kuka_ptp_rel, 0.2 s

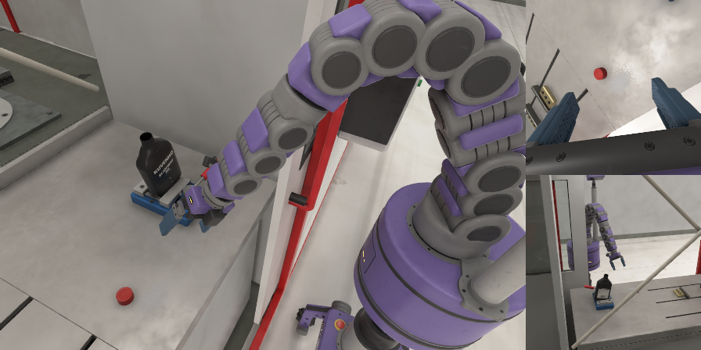R joints -21 12 1 29 -23 -2 -98, 583 222 1106, 49 23 -84, -49 -72 -49, 94. Torso joints 246. Base. Camera 305 577 1697, 22 -69 -69, -92 -38 9

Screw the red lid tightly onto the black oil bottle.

PTP_REL {A1 2.28, A2 1.71, A3 -6.63, A4 0.98, A5 7.07, A6 -4.58, A7 -5.12}
SET_torso({t1 1.2})
